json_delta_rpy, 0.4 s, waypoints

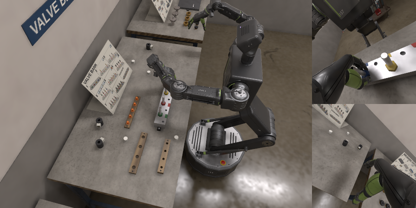R 335 -472 218, -1 -1 -100, 100 0 -1, 96, tips 15 -12 123, 23 106 124, 6 106 125, -10 40 66, -21 39 60. L 453 -16 64, 0 -1 -100, 97 24 0, 18, tips 20 -33 124, 24 -65 125, 6 -66 125, -10 -43 56, -22 -41 51. Base. Camera 282 1033 1212, 15 -59 -80, -97 -24 -1

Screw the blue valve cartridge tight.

{"right": {"position": {"x": 0.3, "y": 0.3, "z": 0.1}, "rotation": {"roll": 0.0, "pitch": -0.1, "yaw": 0.0}, "thumb": {"thumb_x": -0.1, "thumb_y": 0.3, "thumb_z": 0.1}, "index": {"index_x": -0.6, "index_y": 0.1, "index_z": 0.0}, "middle": {"middle_x": -0.7, "middle_y": 0.0, "middle_z": 0.0}, "ring": {"ring_x": 0.0, "ring_y": 0.2, "ring_z": -0.1}, "little": {"little_x": 0.2, "little_y": 0.0, "little_z": 0.1}}, "left": {"position": {"x": 0.3, "y": -1.6, "z": 0.4}, "rotation": {"roll": 0.0, "pitch": 0.1, "yaw": -19.7}, "grip": 0.02, "thumb": {"thumb_x": -12.2, "thumb_y": -21.6, "thumb_z": -9.0}, "index": {"index_x": -1.8, "index_y": 10.0, "index_z": -3.5}, "middle": {"middle_x": 0.1, "middle_y": 13.0, "middle_z": -5.0}, "ring": {"ring_x": -0.1, "ring_y": 0.6, "ring_z": 0.2}, "little": {"little_x": 0.3, "little_y": 0.0, "little_z": 0.0}}, "base": {"forward": -0.2, "left": 0.0, "turn_left": 0.0}}
